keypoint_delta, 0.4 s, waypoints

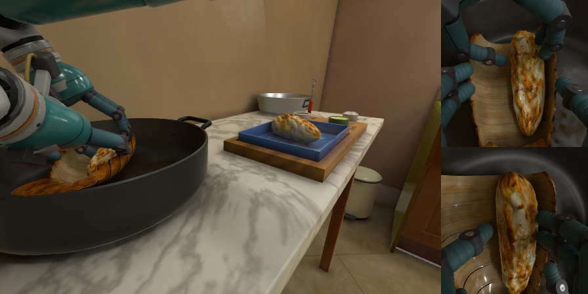R -218 122 348, 34 91 23, 89 -39 23, 45, tips 0 -31 145, 12 30 146, -12 30 146. L -213 110 292, -18 54 82, 98 9 16, 85, tips 0 52 145, 12 -50 147, -12 -50 147. Base. Head -46 20. Camera 1072, 0 34 94, 100 0 0

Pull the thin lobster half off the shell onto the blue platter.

R500507500496502499504498501t500499500i500500500m500500500 L500501500484498498516502503t500496500i500500500m500507500 B500500500
